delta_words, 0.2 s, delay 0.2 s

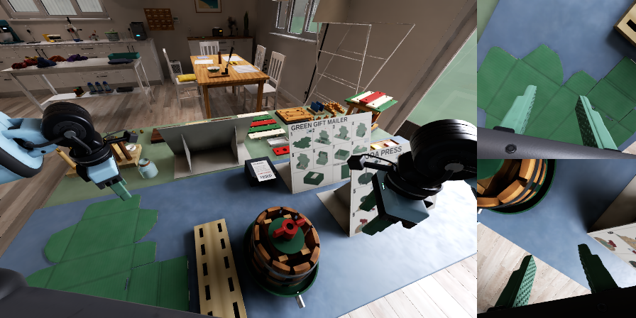R 306 356 185, 0 100 1, 42 0 91, 54. L -328 367 277, 1 100 1, 63 0 -78, 50. Base. Camera 588, 0 67 74, 100 0 0

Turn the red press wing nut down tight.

R right 95 down 11 away 4 cw 16 L down 1 tipaway 0 B500500500
